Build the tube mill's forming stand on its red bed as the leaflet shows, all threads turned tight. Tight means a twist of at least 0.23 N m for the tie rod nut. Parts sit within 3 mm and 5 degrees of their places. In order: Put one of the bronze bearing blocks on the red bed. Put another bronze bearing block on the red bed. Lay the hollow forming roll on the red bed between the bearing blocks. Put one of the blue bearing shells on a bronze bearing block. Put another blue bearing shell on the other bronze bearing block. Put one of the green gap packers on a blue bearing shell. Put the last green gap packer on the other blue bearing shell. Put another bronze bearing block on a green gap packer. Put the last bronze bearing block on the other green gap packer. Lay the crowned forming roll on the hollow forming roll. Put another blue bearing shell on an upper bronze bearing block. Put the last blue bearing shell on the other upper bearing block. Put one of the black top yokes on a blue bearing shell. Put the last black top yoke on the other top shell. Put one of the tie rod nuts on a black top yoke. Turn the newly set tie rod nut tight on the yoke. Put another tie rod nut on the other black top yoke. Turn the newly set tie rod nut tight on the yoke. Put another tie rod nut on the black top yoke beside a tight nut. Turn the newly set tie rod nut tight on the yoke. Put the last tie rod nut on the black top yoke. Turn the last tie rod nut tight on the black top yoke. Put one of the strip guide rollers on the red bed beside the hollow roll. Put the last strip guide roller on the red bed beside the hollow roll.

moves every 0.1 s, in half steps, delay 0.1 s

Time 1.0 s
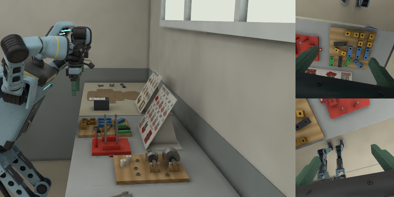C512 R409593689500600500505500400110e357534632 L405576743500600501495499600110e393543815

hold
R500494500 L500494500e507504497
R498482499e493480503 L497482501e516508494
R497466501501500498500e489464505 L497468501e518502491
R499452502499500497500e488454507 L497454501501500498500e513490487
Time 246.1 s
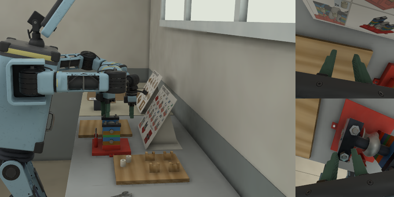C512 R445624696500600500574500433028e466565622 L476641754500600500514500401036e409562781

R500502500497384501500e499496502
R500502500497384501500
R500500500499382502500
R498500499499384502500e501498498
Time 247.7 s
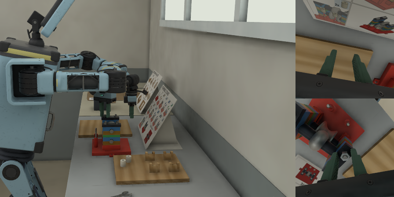C512 R445624696500600500407500538020e466565622 L476641754500600500515500401036e409562781

hold
R501500498500502500500
R501500498500536500500e500494500
R501500498500584500500
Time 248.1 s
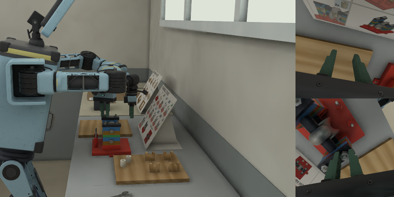C512 R445624696500600500404500527018e466565622 L476640754500600500515500401036e409562781

R503500499501610498500
R503500499501616498500e501498503
R503500499501618498500
R503500499499616497500
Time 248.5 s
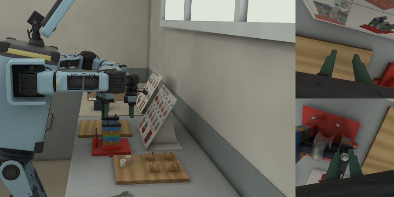C512 R444624696499600500447499585016e466565622 L476640754500600500515500401036e409562781

R503500499499616497500e499498502
R503500499501618498500
R503500499501618498500
R503500499499616497500e500498500
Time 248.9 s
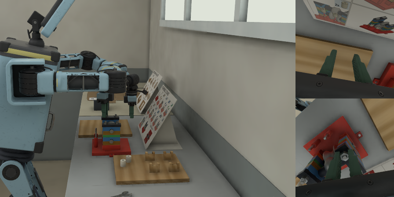C512 R444624696500600500533500594016e466565622 L476640754500600500515500401036e409562781

R501500498501618498500
R501500498501616498500e500498500
R501500498501616498500
R501500498501616498500
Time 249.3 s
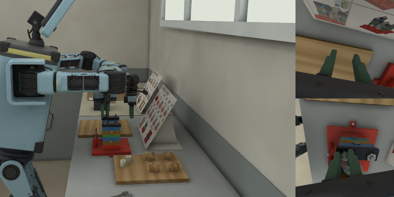C512 R445624696500600500594500534016e466566622 L476641754500600500515500401036e409562781

R501500498501616498500e500498500
R501500498500618500500
R501500498501618498500
R501500498501616498500e500500500
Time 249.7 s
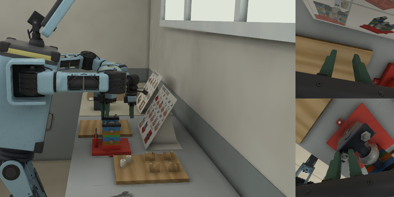C512 R445624696500600500585501448016e466566622 L476640754500600500514500401036e409562781

R501500498500616500500
R501500498501616498500
R501500498501616498500e500500500
R501500498501616498500
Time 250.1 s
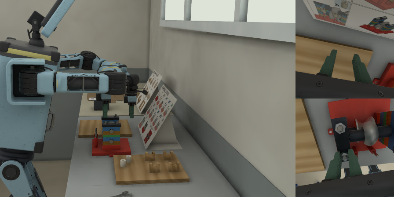C512 R445624696500600500513500401016e466567622 L476640754500600500515500401036e409562781

R500500500501608498500
R500500500501594498500e500500500
R500500500501564498500
R500500500500526500500
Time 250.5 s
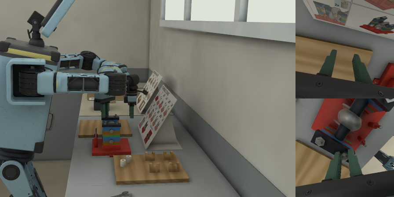C512 R445624696500600500437500422016e466567622 L476640754500600500515500401036e409562781

hold
hold
R500500500500500500512
hold
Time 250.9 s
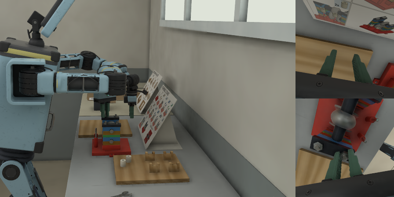C512 R445624696500600500428500430016e466567622 L476640754500600500515500401036e409562781

hold
hold
R500500500500484500500
R500500500500440500500
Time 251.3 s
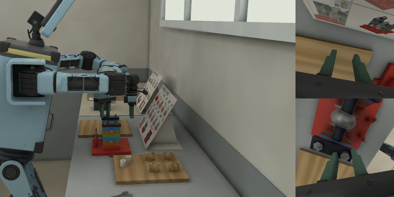C512 R445624696500600500428500430028e466567622 L476641754500600500515500401036e409562781

R500500500500402500500
R500500500499386502500e500492500
R500500500499384502500
R500500500500382500500
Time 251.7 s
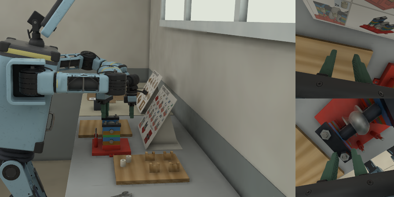C512 R445624696500600500484500401028e466567622 L476640754500600500515500401036e409562781

R500500500499384502500
R500500500497384501500e501494503
R500500500500384500500
R500498500499382502500
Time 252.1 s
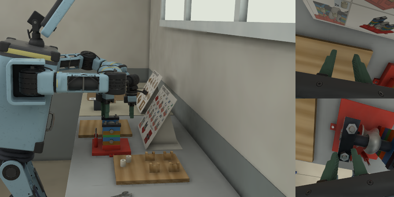C512 R445624696500600500566500425028e466566622 L476641754500600500514500401036e409562781

R500498500499384502500
R500500500499384502500e499494502
R500500500500384500500
R500500500500384500500
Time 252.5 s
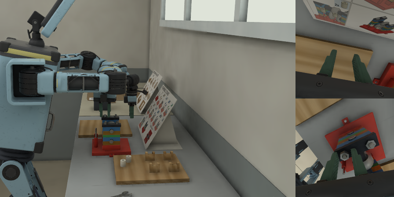C512 R445624696499600500600501505028e466566622 L476640754500600500515500401036e409562781

R500502500497384501500
R500500500497382501500e499494502
R500498500500384500500
R500498500500384500500
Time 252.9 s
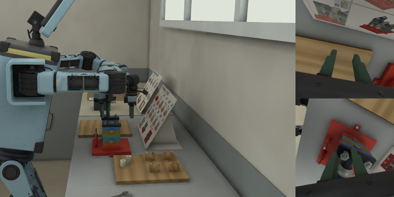C512 R445624696500600499559501581028e466565622 L476640754500600500515500401036e409562781

R500502500499382502500
R500500500499382502500e502496501
R500500500499382502500
R500500500499384502500
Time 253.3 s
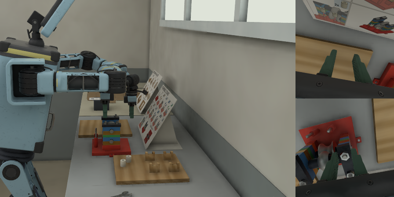C512 R445624696500600500474500597028e466565622 L476641754500600500514500401036e409562781

R500498500500388500500
R500500500500398500500e500494500
R500500500500418500479
R500500500500456500500
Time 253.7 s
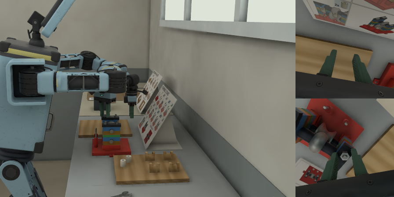C512 R445624696500600500411500545028e466565622 L476640754500600500515500401036e409562781

hold
hold
R501500498500516500500
R501500498500560500500
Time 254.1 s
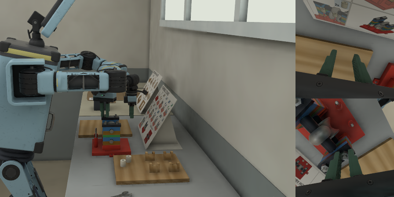C512 R445624696500600500404500527016e466565622 L476640754500600500515500401036e409562781

R501500498500598500500e499498502
R501500498501614498500
R503500499501616498500
R503500499501618498500e500500500
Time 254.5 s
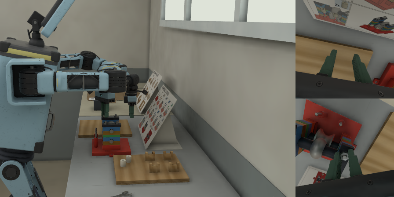C512 R445624696500600500438500578016e466565622 L476640754500600500515500401036e409562781

R501500498501618498500
R501500498501618498500
R501500498501616498500e500498500
R501500498501616498500
